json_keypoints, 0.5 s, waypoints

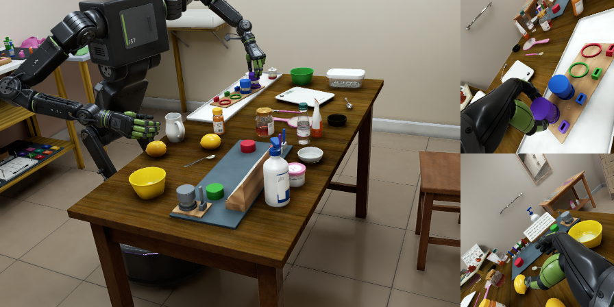R 377 -224 914, 41 87 -26, 90 -43 0, 66, tips 15 6 125, 21 87 126, 4 88 125, -12 88 122, -27 87 110. L 196 551 831, -1 0 -100, -92 39 0, 46, tips 15 -14 125, 24 -75 125, 7 -74 125, -10 -43 56, -22 -42 51. Base. Camera 1586 -1137 1514, -61 65 -45, 75 65 -9
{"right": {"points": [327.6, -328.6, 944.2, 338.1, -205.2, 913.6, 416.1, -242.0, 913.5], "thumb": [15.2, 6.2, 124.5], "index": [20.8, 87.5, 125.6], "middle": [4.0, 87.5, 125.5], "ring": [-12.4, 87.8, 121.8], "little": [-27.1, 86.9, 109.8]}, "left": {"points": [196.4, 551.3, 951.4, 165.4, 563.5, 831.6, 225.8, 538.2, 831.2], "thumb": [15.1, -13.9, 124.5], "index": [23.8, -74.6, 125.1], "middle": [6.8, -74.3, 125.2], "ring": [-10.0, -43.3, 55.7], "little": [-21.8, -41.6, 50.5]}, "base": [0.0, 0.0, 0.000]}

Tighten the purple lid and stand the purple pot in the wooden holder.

{"right": {"thumb": [15.3, 6.3, 124.6], "index": [20.8, 87.7, 125.6], "middle": [4.1, 87.1, 125.9], "ring": [-12.4, 88.3, 121.6], "little": [-27.8, 89.7, 108.9]}, "left": {"points": [199.2, 552.0, 939.0, 175.2, 561.3, 819.1, 221.6, 541.8, 818.9], "thumb": [18.1, -37.9, 120.5], "index": [22.3, -62.4, 122.8], "middle": [6.6, -63.5, 122.1], "ring": [-10.2, -43.5, 55.5], "little": [-21.5, -41.7, 50.5]}}
